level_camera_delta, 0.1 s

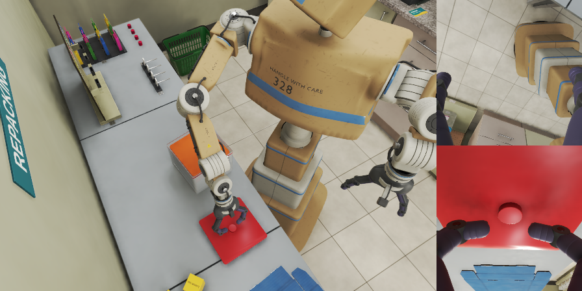R 12 1073 363, 18 94 -29, 85 0 53, 38, tips 0 -28 130, 0 27 130. L 381 773 335, 0 100 0, -85 0 53, 126, tips 0 75 146, 0 -74 147. Base. Camera 1925, -3 83 55, 100 4 0

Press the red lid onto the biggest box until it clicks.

R500514501500500500501t500500500i500500500 L500500500 B500500500
